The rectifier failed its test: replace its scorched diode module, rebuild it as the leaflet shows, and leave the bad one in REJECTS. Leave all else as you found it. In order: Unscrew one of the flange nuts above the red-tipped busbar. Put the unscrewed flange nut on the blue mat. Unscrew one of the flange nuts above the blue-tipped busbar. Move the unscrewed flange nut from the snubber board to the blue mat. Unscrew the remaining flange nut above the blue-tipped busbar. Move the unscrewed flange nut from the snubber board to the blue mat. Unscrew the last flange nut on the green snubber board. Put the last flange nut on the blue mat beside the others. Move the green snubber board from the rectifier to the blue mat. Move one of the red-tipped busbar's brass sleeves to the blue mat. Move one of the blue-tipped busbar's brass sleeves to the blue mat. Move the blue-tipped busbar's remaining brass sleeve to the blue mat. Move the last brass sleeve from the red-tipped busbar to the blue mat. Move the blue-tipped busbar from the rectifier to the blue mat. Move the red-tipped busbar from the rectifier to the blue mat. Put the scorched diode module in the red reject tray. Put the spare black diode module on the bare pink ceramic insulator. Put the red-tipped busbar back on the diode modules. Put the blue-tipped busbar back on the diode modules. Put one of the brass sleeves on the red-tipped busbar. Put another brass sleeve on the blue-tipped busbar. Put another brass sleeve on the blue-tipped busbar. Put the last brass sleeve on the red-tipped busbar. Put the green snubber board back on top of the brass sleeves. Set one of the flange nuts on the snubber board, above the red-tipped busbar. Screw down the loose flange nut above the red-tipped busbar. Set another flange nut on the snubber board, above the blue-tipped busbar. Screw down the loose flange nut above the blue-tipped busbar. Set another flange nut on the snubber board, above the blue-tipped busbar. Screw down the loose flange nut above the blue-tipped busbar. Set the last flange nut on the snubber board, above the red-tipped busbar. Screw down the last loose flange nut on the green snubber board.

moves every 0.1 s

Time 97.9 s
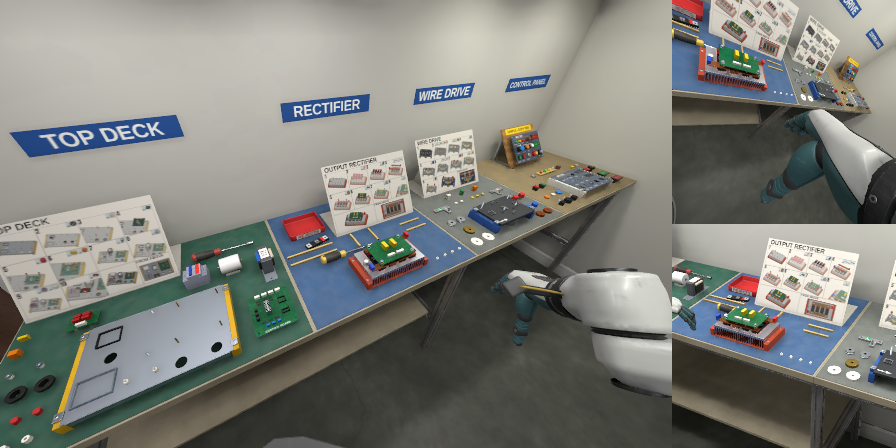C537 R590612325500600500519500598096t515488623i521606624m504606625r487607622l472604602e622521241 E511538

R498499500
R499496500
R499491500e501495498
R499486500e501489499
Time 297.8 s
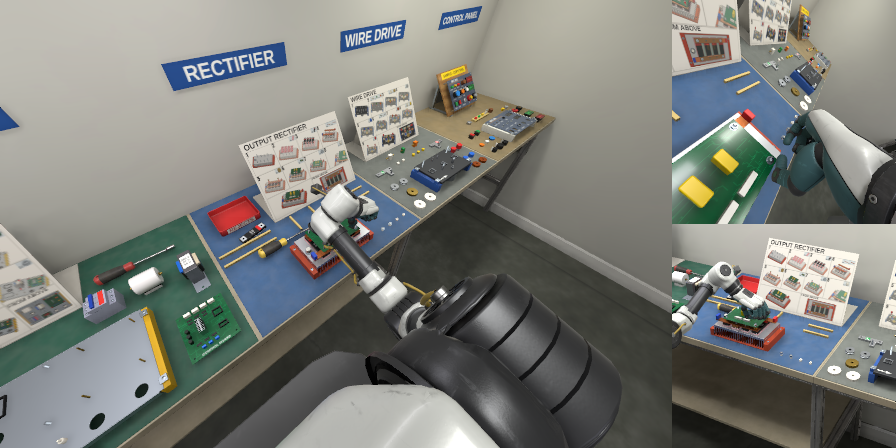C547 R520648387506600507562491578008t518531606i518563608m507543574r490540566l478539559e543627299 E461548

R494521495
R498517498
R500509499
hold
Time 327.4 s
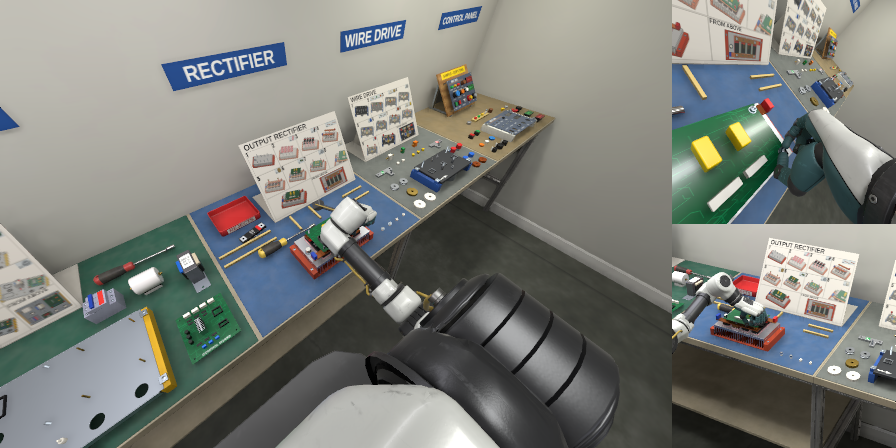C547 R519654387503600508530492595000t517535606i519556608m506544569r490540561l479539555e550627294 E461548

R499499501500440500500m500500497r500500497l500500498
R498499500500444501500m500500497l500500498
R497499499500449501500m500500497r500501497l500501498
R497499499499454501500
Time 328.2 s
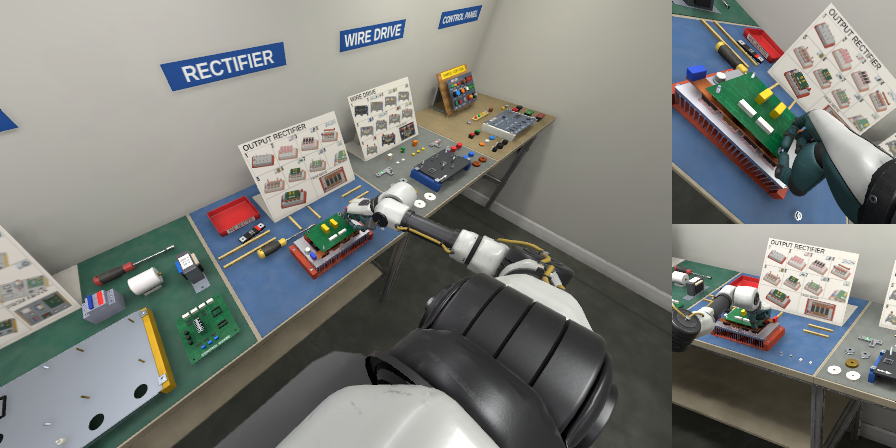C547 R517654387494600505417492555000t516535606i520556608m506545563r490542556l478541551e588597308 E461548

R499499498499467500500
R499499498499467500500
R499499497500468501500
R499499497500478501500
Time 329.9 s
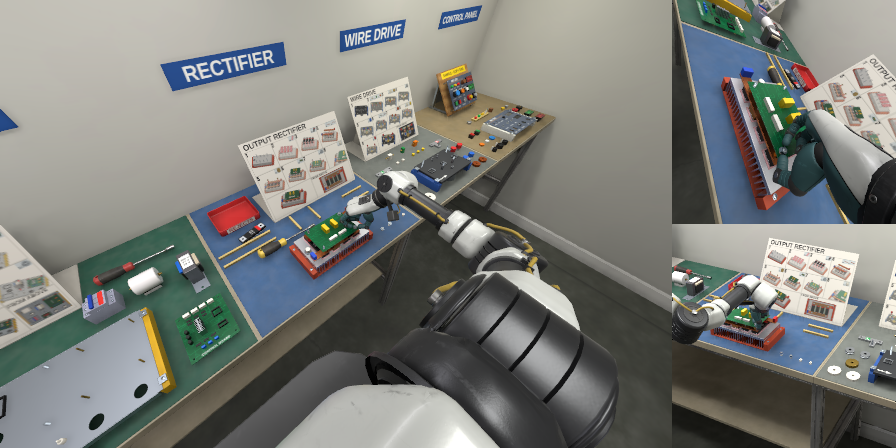C547 R517654387492600501402492516008t516530606i520561609m506545563r490542557l478541551e581597315 E461548

R501497499500528499500
R500496499500532500500
R499496498501532501500t501501500i500501499m500499505r500500503l500498502
R499497498501532501500i499501499m500500506r500499504l500498505
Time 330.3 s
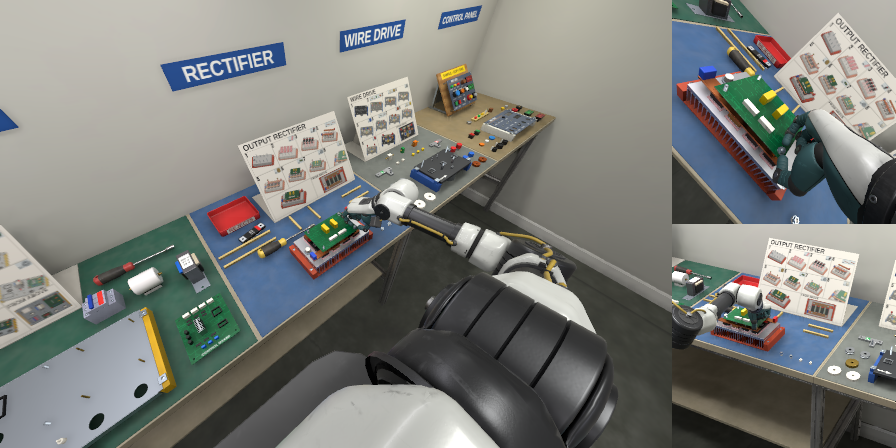C547 R517653387493600505419492558007t517531606i520562608m506544566r490542558l478540553e588595310 E461548

R499498498501532500500m500500506r500497504l500500504
R499498499500533500500m500500506r500499505l501500503
R499499499500538500500i499500500m500499505r500500504
R500500499500544500500r500501503l500500502
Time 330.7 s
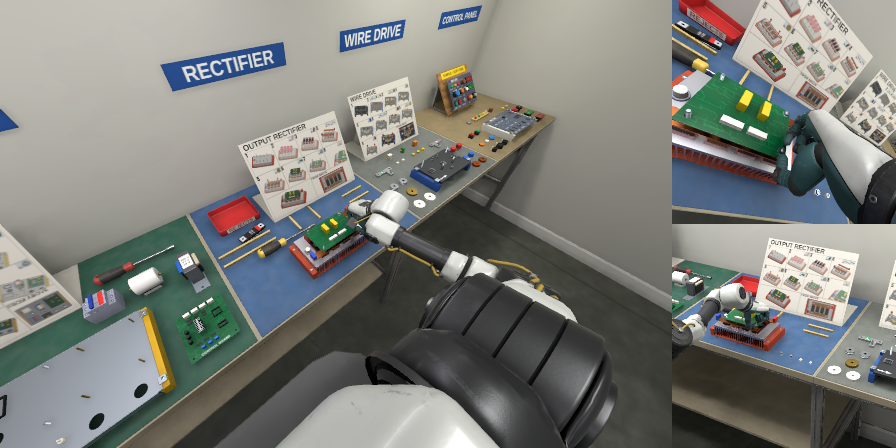C547 R517653387496600507457491590006t517531606i518562608m506543573r490540564l479540557e585605302 E461548

R500500499500549499500m500500502r500500502l500500502
R500500499500554499500r500500502
R499501498500559499500l500500501
R498502497500560499500l500500501
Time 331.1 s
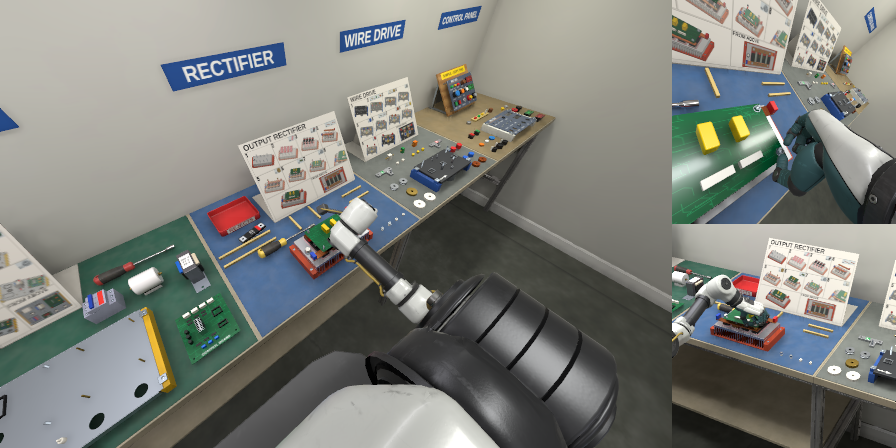C547 R519653387501600509534491594007t517531606i518562608m506544574r490540566l478540559e558625294 E461548

R497501497499550498500
R497500498499527498500
hold
hold
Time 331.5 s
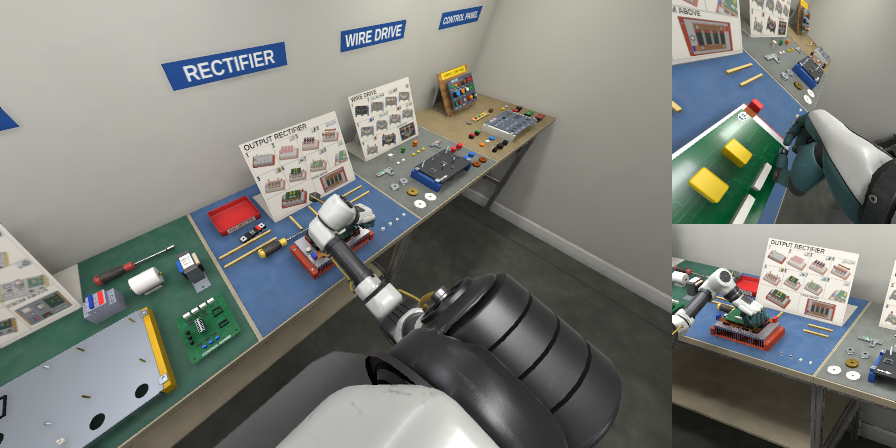C547 R519654386506600507563491577007t517531606i518562608m506544574r490540566l478540559e540628296 E461548

hold
hold
Rt500504500i500495500
R499499499500501500500
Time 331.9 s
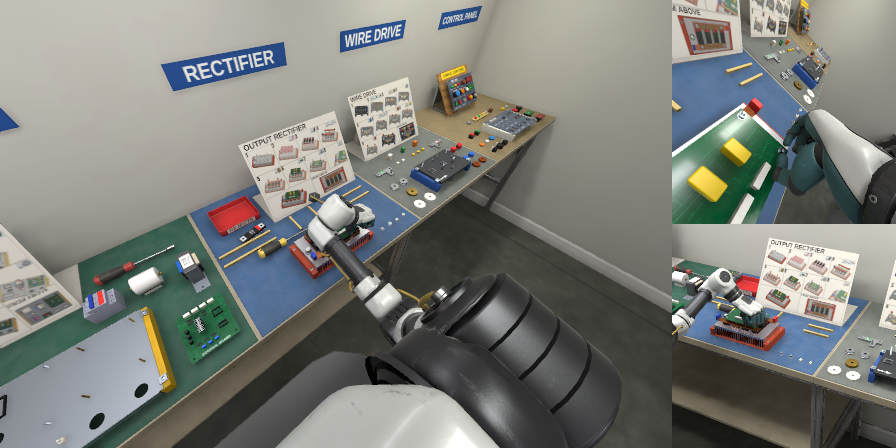C547 R519654386506600507563491577004t517533606i518560608m506544574r490540566l478540559e539628296 E461548

Rt500504500i500495500
R499498499500500500500t500498500i500495500
Ri501495500
Rt501502498i501496497m500500499r500500499
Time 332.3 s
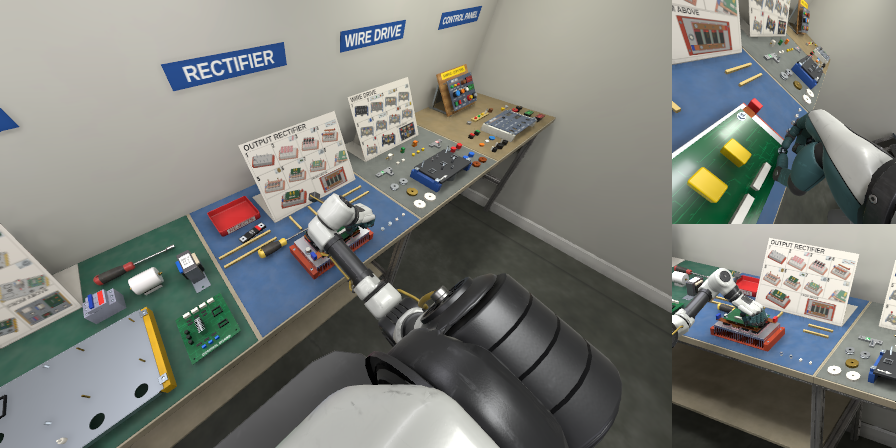C547 R518654386506600507564491577003t517532606i519556609m506544574r490540566l478540559e539628296 E461548

R499499499t501508497i501493495m500500497r500500497l501500498
Rt501512494i502490492
R499498499500497500500t501509496i502491494m500500497r500500497l501501497
R500498500500478500500t501506498i502493496m500500497r500500497
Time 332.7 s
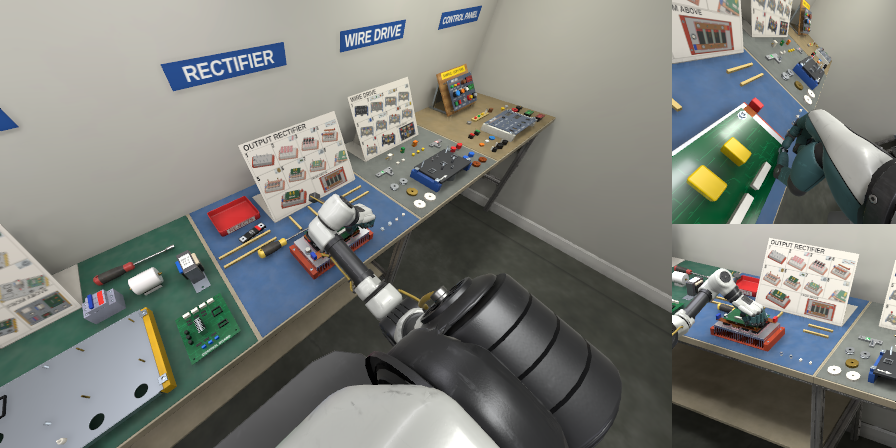C547 R519654386505600507560491580000t517535606i519556608m506544571r490540563l479540556e540628296 E461548

R500498501500456500500t500503499i501496498m500500497r500500497l500500498
R500498501500443500500r500501498
R499499501500441501500i500495498
R498499500500445501500r500501501
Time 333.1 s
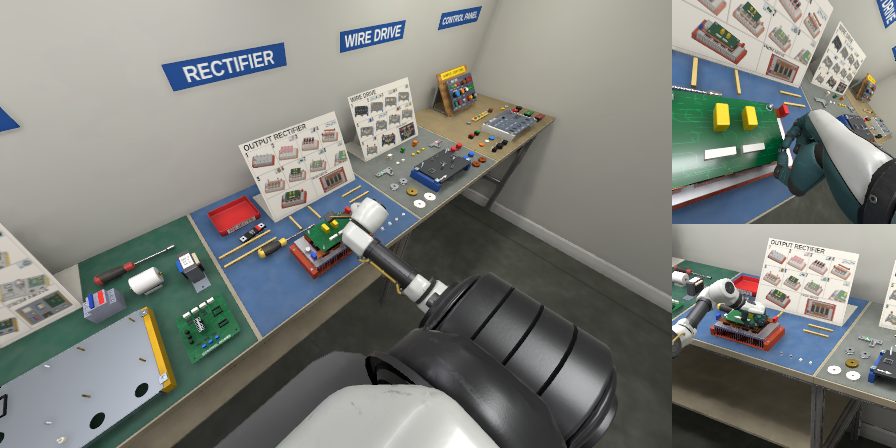C547 R518654387499600509486491599000t518535606i519556608m507544568r490541560l479540555e567621295 E461548

R498498500500449501500
R498499500500454500500
R498499499500461500500m500500501l500500501
R498499499499466500500
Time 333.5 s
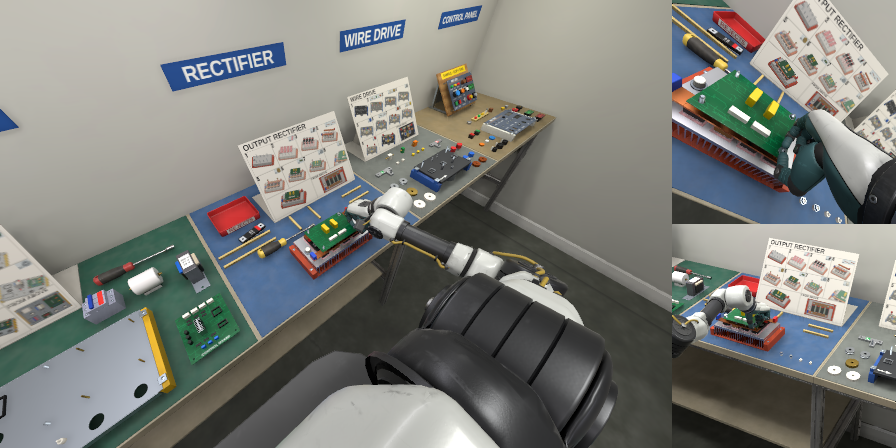C547 R517654387495600507431492572000t517535606i518556609m507544569r490541561l478540555e587602304 E461548

R499499499499468500500
R499499499499467501500
R499499499500467501500i501496498
R499499499500467500500
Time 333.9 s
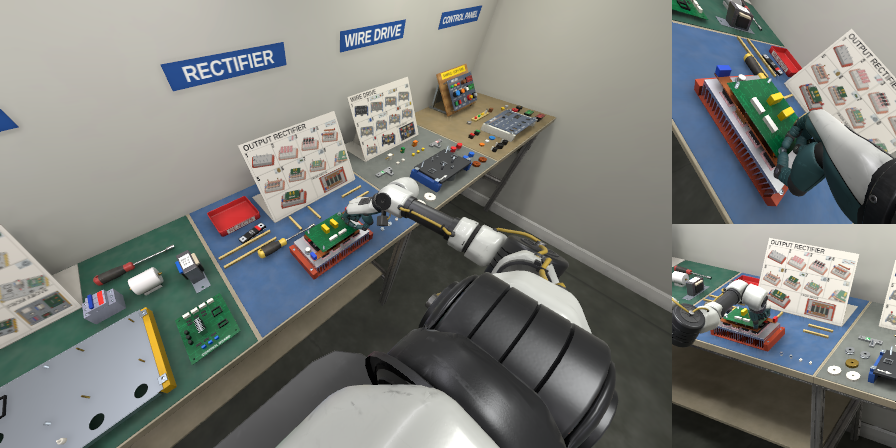C547 R517654387492600503406492534000t517535606i519556608m507544569r490541562l478540556e587595312 E461548

R499499498500468500500
R499498498500479501500
hold
hold
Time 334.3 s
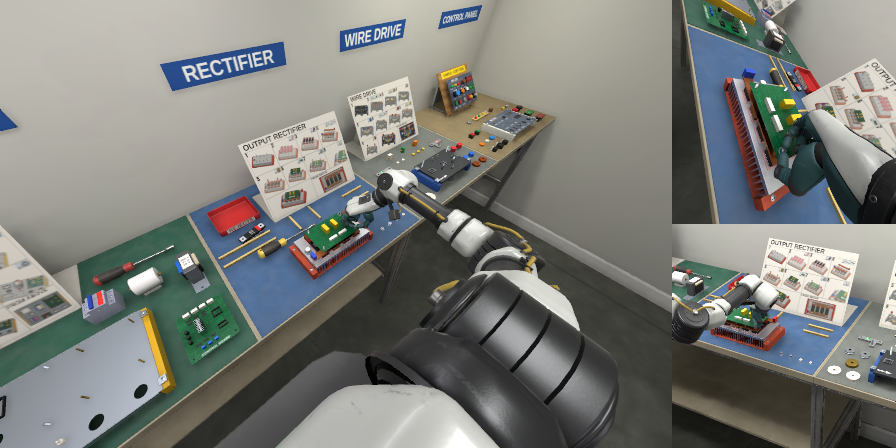C547 R517654387491600501401491510000t517535606i519557609m507544569r490541562l478540556e581597316 E461548

hold
Rt500502499i500497498
Rt501500500i500499500
Rt500498500i500502500
Rt501495502i500505500
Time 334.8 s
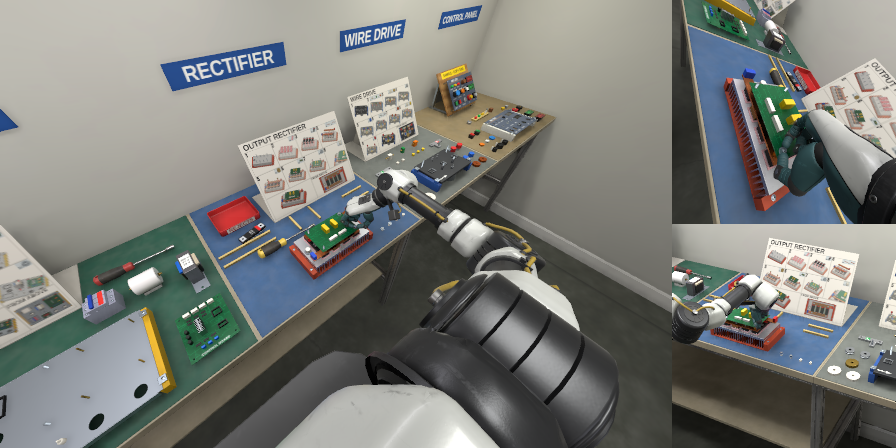C547 R517654387491600501401491510003t517533606i519558609m507544569r490541562l478540556e581597316 E461548

R499499499t500496500
Rt500499500i499504500m500500501r500500501
Rl500500501
hold
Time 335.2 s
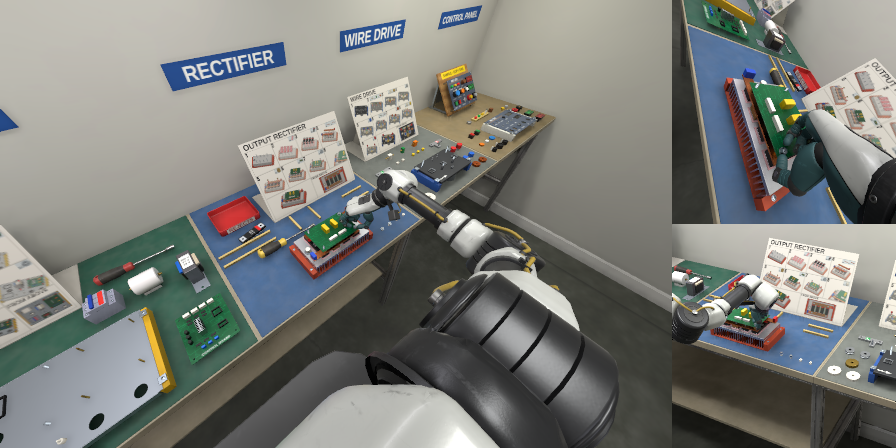C547 R516654387491600501401491510007t517531606i518563609m507544570r490541562l478540556e580597316 E461548

R500498500500507499500t500501499
R501497500500519499500t500500499
R501497499500529500500m500500501r500499501
R500497498500532500500t500500501i500500499m500500502r500500502l500500501
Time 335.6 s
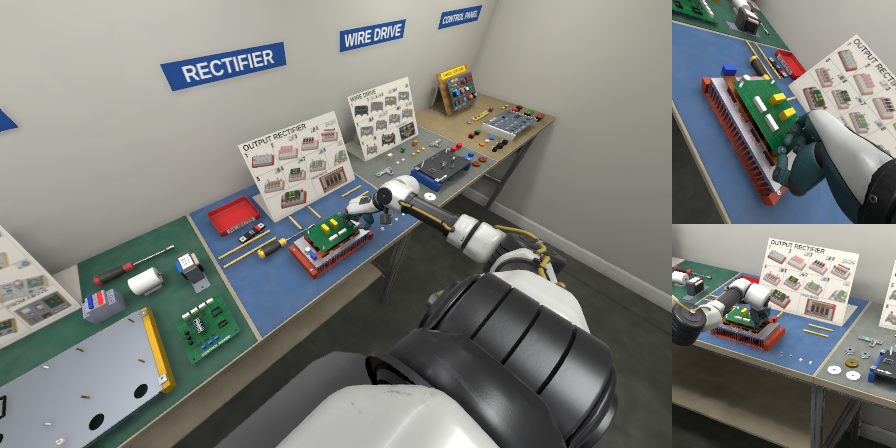C547 R517653387493600503408492539007t517532605i518563609m507544570r490541563l478540557e586594313 E461548

R499497498500532500500t500500501m500500502l501499502
R499497498501532500500m500500502r500500502l501499502
R499498499501532500500m500500502
R499498499500534500500m500500502l500500501
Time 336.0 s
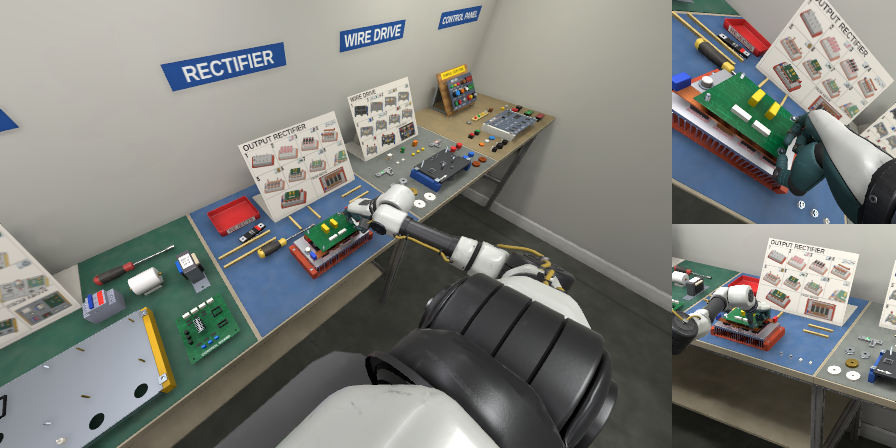C547 R517653387495600506435492576007t517532606i518563608m507543573r490541565l479539559e588598306 E461548

R499499499500539500500r500499501
R500499499501543500500
R500500499501549499500
R500500498500555499500
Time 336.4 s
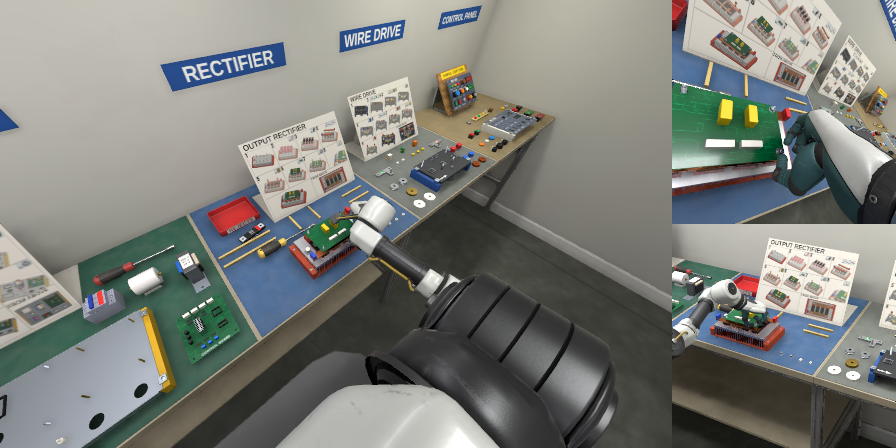C547 R518653387499600509494491599007t517532606i518563608m507543574r490540566l479539559e573617296 E461548

R498501497499559499500
R498502497499560499500
R497502498499547499500
R497500498500525499500
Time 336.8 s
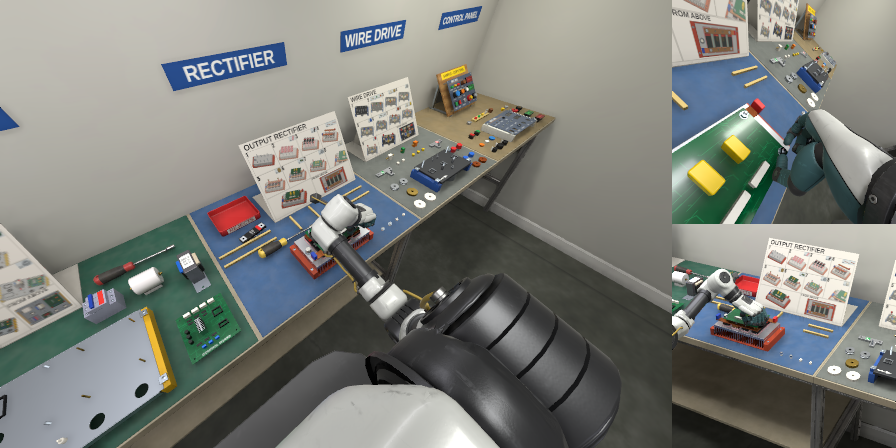C547 R519653386504600507562492578007t517532606i518563608m507543574r490540566l479539559e543628295 E461548

hold
R501499498499501499500
hold
hold
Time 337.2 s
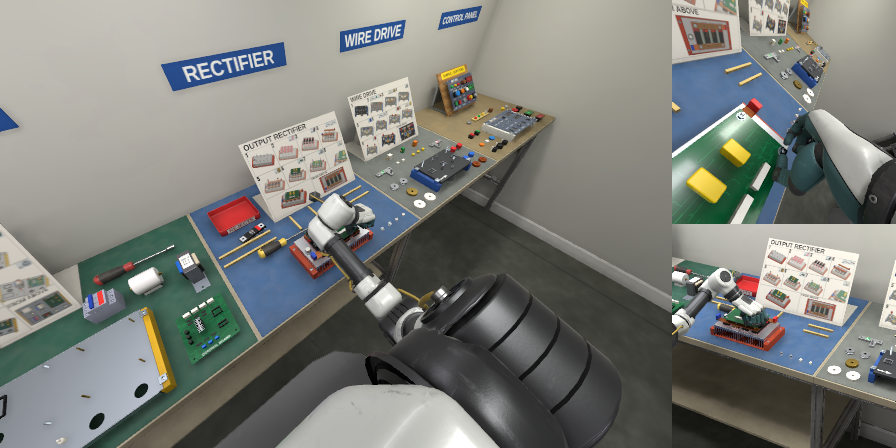C547 R518654386505600506564492577007t517532606i518563608m507543574r490540566l479539559e539628296 E461548

Rt500505500i500495500
hold
Ri501495500
Rt500497500i500495500
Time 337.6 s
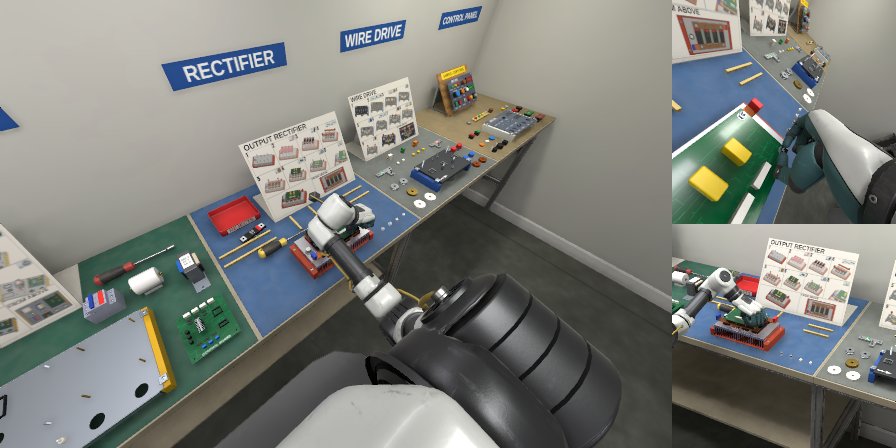C547 R519653386506600506564492577001t517535607i518558608m507543574r490540566l479539559e539628296 E461548

Ri500495500
Rt501500498i501498498
Rt501507497i501494496m500500498r500500498l500500498
Rt501504498i501498497m500500497r500500497
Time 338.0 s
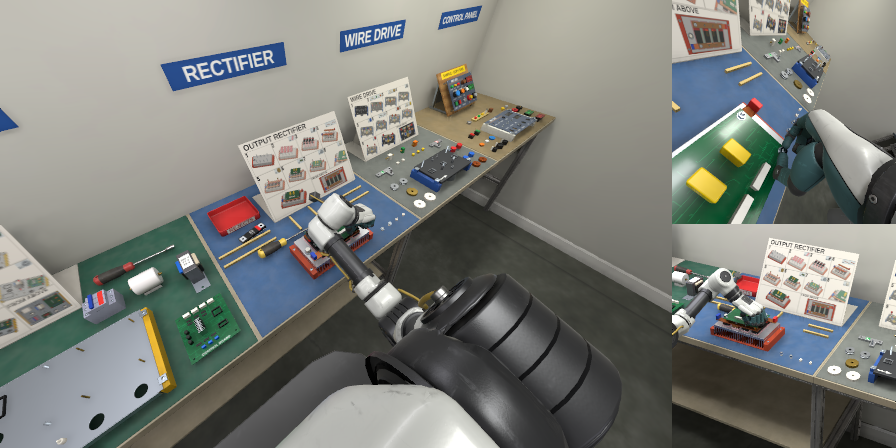C547 R518654386506600506564492577001t518534606i519556608m507544573r490540565l478539558e539628296 E461548

R499498500500487500500i501496498m500500497l501500497
R499498501500464500500t500503499m500500497r500501498l501501498
R500498501500447500500
R500498501501440501500
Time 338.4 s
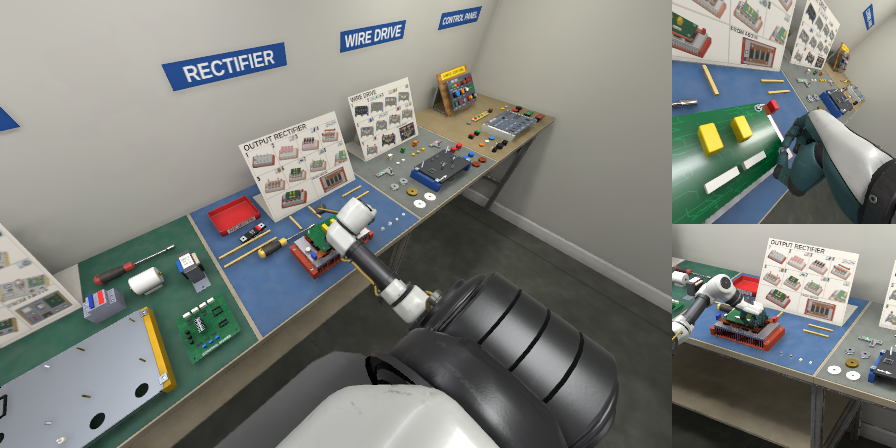C547 R519654387502600508515492598001t518534606i519557608m507544569r491541563l479540556e555626294 E461548

R499498501500442501500
R498498500500448501500
R497498500500452501500
R497498499500459501500
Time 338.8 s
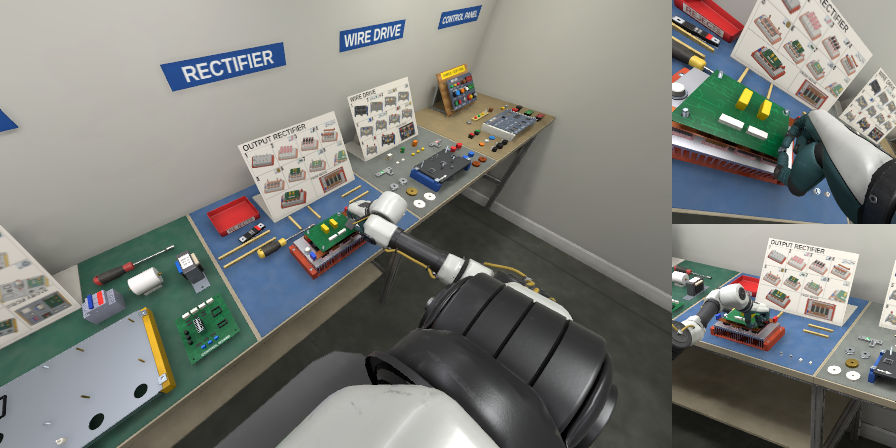C547 R517654387496600507445492583001t517535606i519557608m507544569r491541562l479540556e583607301 E461548

R497498499500464501500
R498498499500467500500
R498499499500468500500
R499499499499467500500
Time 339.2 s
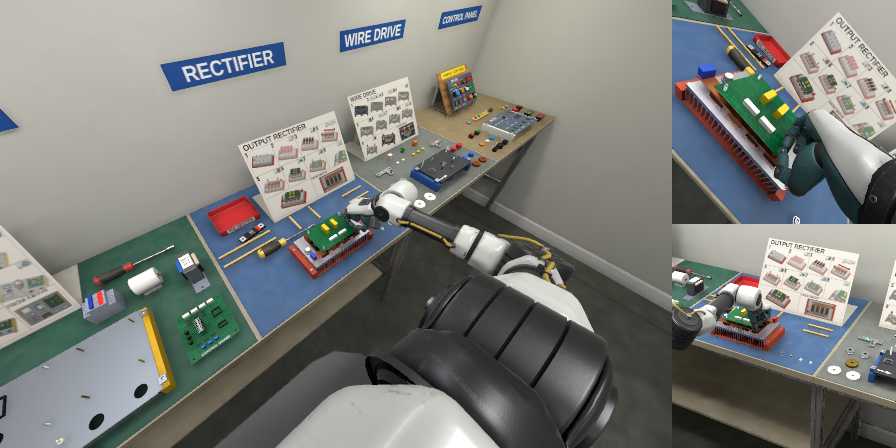C547 R517654387493600504413492548001t517535606i519557608m507544569r491541562l479540556e588596309 E461548

R499498499499467500500
R498498499500467500500
R498498498500475501500
R499498498500487501500
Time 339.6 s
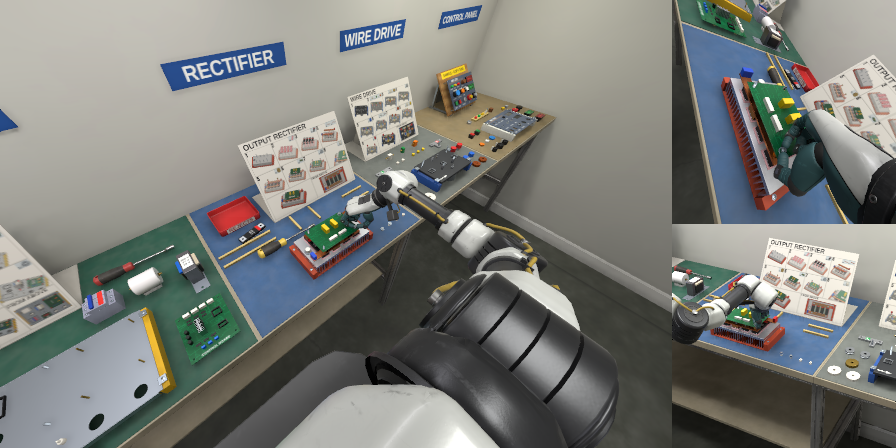C547 R517654387491600501401491511001t517535606i519557608m507544569r491541562l479540556e581597315 E461548

hold
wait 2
Rt500501500i500498499
Rt500499500i500501500
Rt500497501i500503500
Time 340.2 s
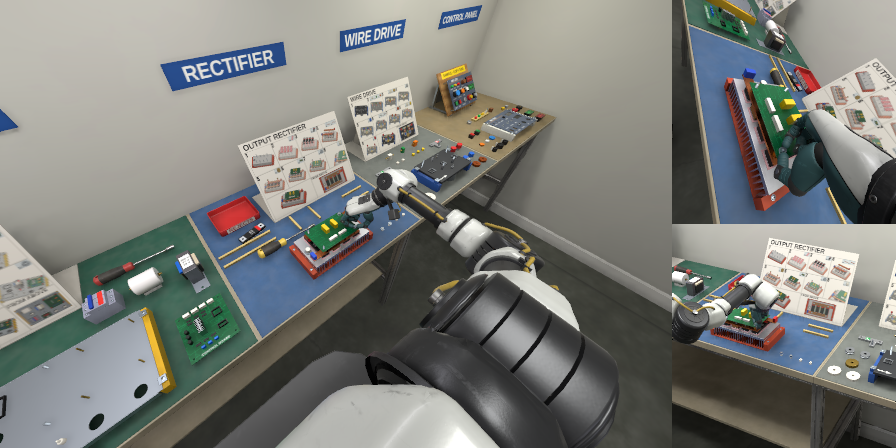C547 R516654387491600501401491510002t517534606i519557608m507544569r491541562l479540556e580597316 E461548

Rt500496501i500504500
Rt500497500
Rt500500499i499503500m500500502r500500501l500500501
Rm500500503r500500502l500500502
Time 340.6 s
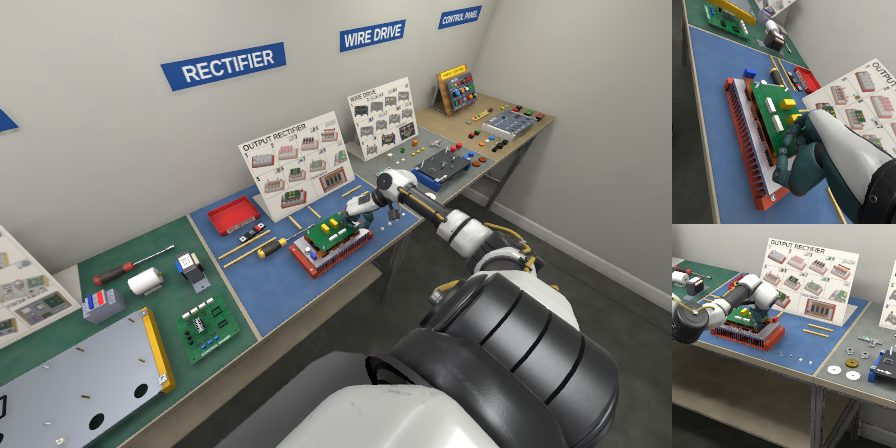C547 R517654387491600501401491510007t517531606i518562608m507543570r491541563l479540557e580597316 E461548

Rm500500504l500499502
R499498499500508500500t501500500r499500502l500500502
R500497500500521499500l500500501
R501497499500530499500t500500501l500500501
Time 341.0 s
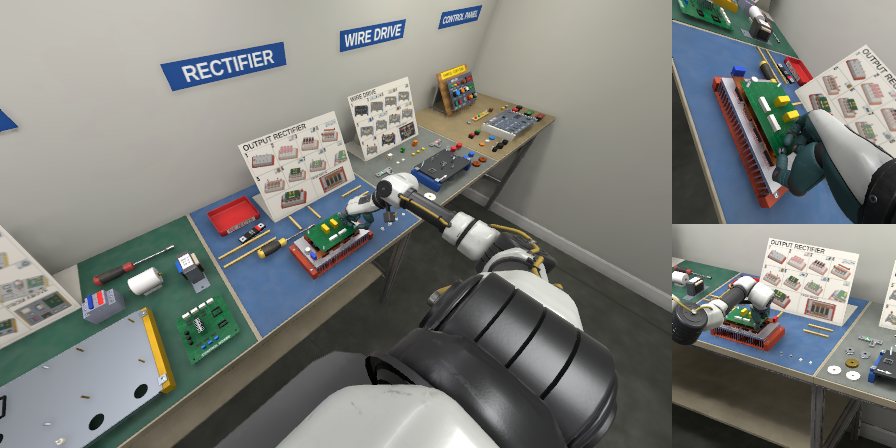C547 R517653387493600502404493529007t518531606i518562608m507543573r490541565l479540559e584596314 E461548

R500497498500532500500
R499497498501532501500i500500499
R499497498501532501500m499500501
R499498499501532500500r500499501
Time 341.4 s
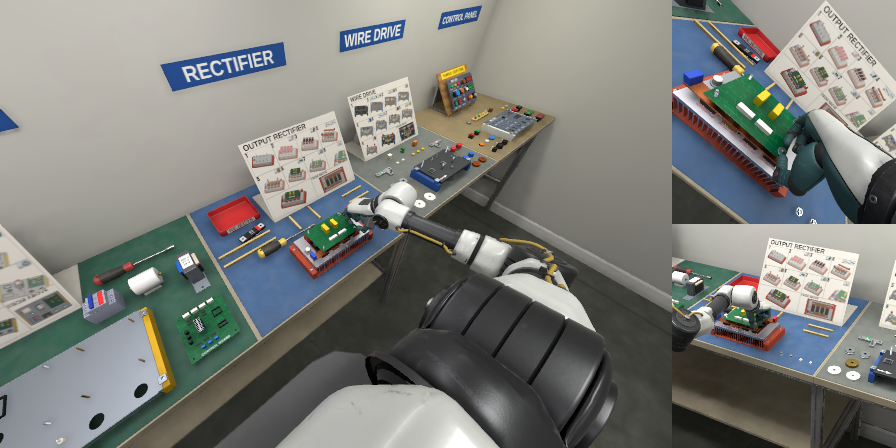C547 R517652387494600506427491568006t517532607i518563608m506543574r490541565l479539559e589596308 E461548

R499499499500535500500
R500499499500540500500
R500499499500544499500
R500499499500550499500
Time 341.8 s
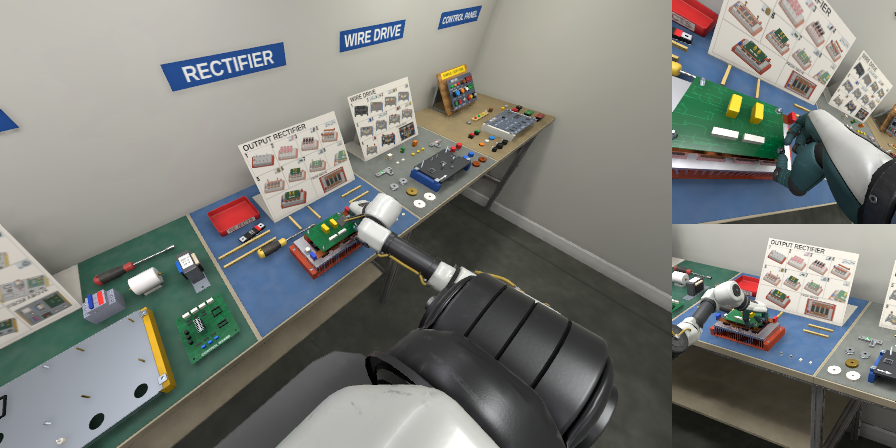C547 R518652387498600508476491597006t517532607i518563608m506543574r490540566l479539559e579612299 E461548

R499500498500555499500
R499501498500559499500
R498502498499560499500
R497502497499546499500
